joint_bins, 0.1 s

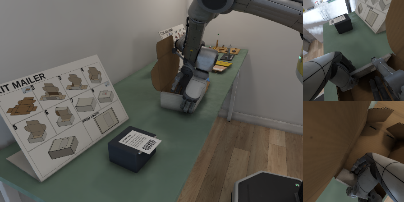R joints 98 35 -114 88 -73 29 -12, 624 61 852, 27 83 -49, -6 -50 -87, 52, tips 13 17 134, 25 84 135, 6 86 135, -11 86 131. L joints 108 32 -124 102 -92 57 -2, 557 93 815, 20 -34 -92, -11 -94 33, 6, tips 17 -40 133, 24 -62 135, 7 -63 134, -11 -64 132. Torso joints 660. Base. Camera 405 978 1282, 30 -84 -45, -94 -33 0

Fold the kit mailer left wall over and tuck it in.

128 128 128 128 128 128 128 125 128 128 129 128 128 128 128 128 128 128 128 128 128 128 128 128 128 128 128 0 128 128 128 128 128 128 128 128 128 128 128 128 128 128 128 128
